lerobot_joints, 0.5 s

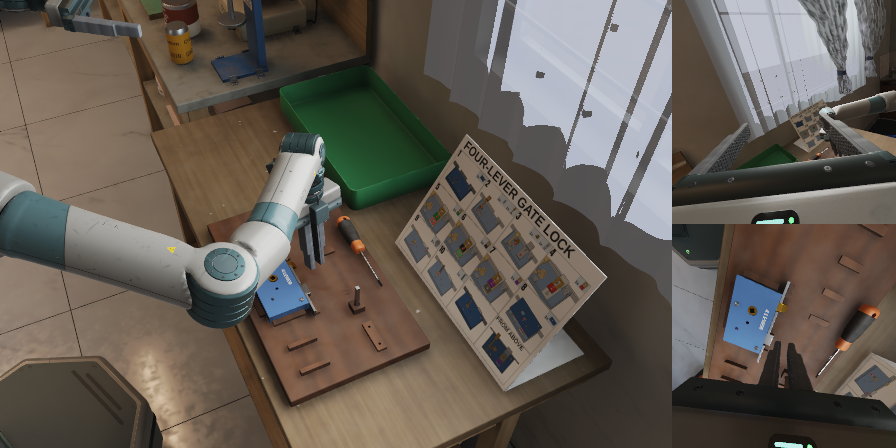R joints 60 62 -66 94 71 -95 127, 571 -505 92, -6 -14 -99, 99 -14 -5, 13. L joints 91 33 -79 135 21 -48 -111, 557 -101 512, 56 -83 -7, -83 -55 -12, 128. Torso joints 775. Base. Camera -51 -1135 1125, 51 47 -72, 67 -74 0
{"right_j1.pos": 60.4, "right_j2.pos": 62.1, "right_j3.pos": -66.3, "right_j4.pos": 93.9, "right_j5.pos": 71.1, "right_j6.pos": -95.0, "right_j7.pos": 126.8, "right_grip.pos": 10, "left_j1.pos": 91.4, "left_j2.pos": 33.1, "left_j3.pos": -79.4, "left_j4.pos": 134.6, "left_j5.pos": 21.3, "left_j6.pos": -47.5, "left_j7.pos": -110.7, "left_grip.pos": 100, "t1.pos": 775.4, "forward.pos": 0.0, "left.pos": 0.0, "turn_left.pos": 0.0}

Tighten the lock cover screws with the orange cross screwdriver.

{"right_j1.pos": 70.3, "right_j2.pos": 49.5, "right_j3.pos": -78.6, "right_j4.pos": 82.6, "right_j5.pos": 65.0, "right_j6.pos": -102.9, "right_j7.pos": 67.8, "right_grip.pos": 10, "left_j1.pos": 91.5, "left_j2.pos": 33.0, "left_j3.pos": -79.3, "left_j4.pos": 134.6, "left_j5.pos": 21.4, "left_j6.pos": -47.6, "left_j7.pos": -110.7, "left_grip.pos": 100, "t1.pos": 774.8, "forward.pos": -0.2, "left.pos": 0.0, "turn_left.pos": 0.0}
